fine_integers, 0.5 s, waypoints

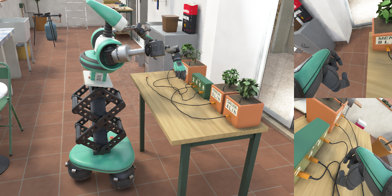R 557 -223 100, 13 -1 -99, -9 -100 0, 12, tips 17 28 106, 17 66 108, 6 43 74, -10 40 66, -21 39 59. L 476 327 193, 11 -17 -98, -82 -57 1, 12, tips 18 -28 107, 17 -66 108, 7 -43 75, -10 -40 66, -21 -39 59. Base. Camera -160 -1827 758, 25 87 -42, 96 -27 1
55743,-22256,9990,31289,-1425,2027,1171,1720,2803,10612,1733,6624,10766,647,4323,7389,-972,4004,6584,-2148,3874,5950,47640,32675,19274,26840,-13959,2669,1181,1768,-2795,10686,1733,-6643,10752,659,-4309,7451,-989,-4023,6614,-2114,-3899,5925,0,0,0

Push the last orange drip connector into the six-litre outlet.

47061,-7517,9206,30990,7257,2326,1156,1717,2808,10612,1661,6627,10735,570,4400,7410,-974,4008,6601,-2086,3943,5895,47669,32673,19245,26843,-13960,2668,1217,1775,-2716,10618,1704,-6657,10821,659,-4326,7401,-992,-4025,6616,-2168,-3885,5932,-6,10,3
